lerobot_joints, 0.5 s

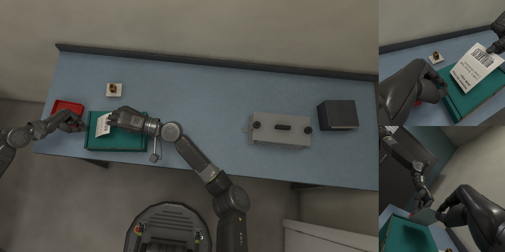R joints 55 4 -55 70 119 -35 -70, 506 209 179, 10 80 -60, 8 59 80, 0, tips 15 40 124, 17 51 125, 6 44 66, -10 42 59, -21 40 54. L joints 60 74 -68 91 114 -41 5, 500 334 108, -6 -59 -81, -99 11 0, 0, tips 14 -38 123, 19 -49 125, 7 -44 68, -10 -42 61, -21 -40 55. Torso joints 318. Base. Camera 285 -94 1050, 27 3 -96, 12 -99 0
{"right_j1.pos": 55.4, "right_j2.pos": 4.3, "right_j3.pos": -55.4, "right_j4.pos": 70.3, "right_j5.pos": 118.6, "right_j6.pos": -34.6, "right_j7.pos": -69.8, "right_grip.pos": 0, "right_thumb_x.pos": 15.3, "right_thumb_y.pos": 39.8, "right_thumb_z.pos": 124.3, "right_index_x.pos": 17.0, "right_index_y.pos": 50.9, "right_index_z.pos": 125.5, "right_middle_x.pos": 6.3, "right_middle_y.pos": 44.1, "right_middle_z.pos": 66.1, "right_ring_x.pos": -9.5, "right_ring_y.pos": 41.6, "right_ring_z.pos": 59.2, "right_little_x.pos": -21.5, "right_little_y.pos": 40.4, "right_little_z.pos": 53.8, "left_j1.pos": 60.5, "left_j2.pos": 73.7, "left_j3.pos": -67.6, "left_j4.pos": 90.9, "left_j5.pos": 114.4, "left_j6.pos": -41.4, "left_j7.pos": 5.4, "left_grip.pos": 0, "left_thumb_x.pos": 14.4, "left_thumb_y.pos": -37.8, "left_thumb_z.pos": 123.4, "left_index_x.pos": 18.8, "left_index_y.pos": -48.8, "left_index_z.pos": 124.9, "left_middle_x.pos": 6.5, "left_middle_y.pos": -43.8, "left_middle_z.pos": 68.5, "left_ring_x.pos": -9.9, "left_ring_y.pos": -41.5, "left_ring_z.pos": 61.0, "left_little_x.pos": -21.1, "left_little_y.pos": -40.5, "left_little_z.pos": 55.3, "t1.pos": 318.5, "forward.pos": 0.0, "left.pos": 0.0, "turn_left.pos": 0.0}

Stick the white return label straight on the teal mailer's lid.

{"right_j1.pos": 52.4, "right_j2.pos": 4.4, "right_j3.pos": -52.6, "right_j4.pos": 67.3, "right_j5.pos": 120.3, "right_j6.pos": -39.4, "right_j7.pos": -75.2, "right_grip.pos": 0, "right_thumb_x.pos": 16.2, "right_thumb_y.pos": 45.4, "right_thumb_z.pos": 122.8, "right_index_x.pos": 17.8, "right_index_y.pos": 45.1, "right_index_z.pos": 123.9, "right_middle_x.pos": 6.2, "right_middle_y.pos": 44.1, "right_middle_z.pos": 66.5, "right_ring_x.pos": -9.6, "right_ring_y.pos": 41.7, "right_ring_z.pos": 59.4, "right_little_x.pos": -20.9, "right_little_y.pos": 40.2, "right_little_z.pos": 54.0, "left_j1.pos": 60.5, "left_j2.pos": 73.7, "left_j3.pos": -67.6, "left_j4.pos": 90.9, "left_j5.pos": 114.4, "left_j6.pos": -41.3, "left_j7.pos": 5.4, "left_grip.pos": 0, "left_thumb_x.pos": 14.4, "left_thumb_y.pos": -41.7, "left_thumb_z.pos": 122.1, "left_index_x.pos": 18.0, "left_index_y.pos": -50.6, "left_index_z.pos": 124.8, "left_middle_x.pos": 6.5, "left_middle_y.pos": -43.8, "left_middle_z.pos": 68.4, "left_ring_x.pos": -9.9, "left_ring_y.pos": -41.6, "left_ring_z.pos": 60.8, "left_little_x.pos": -21.5, "left_little_y.pos": -40.5, "left_little_z.pos": 55.7, "t1.pos": 318.4, "forward.pos": 0.0, "left.pos": 0.0, "turn_left.pos": 0.0}
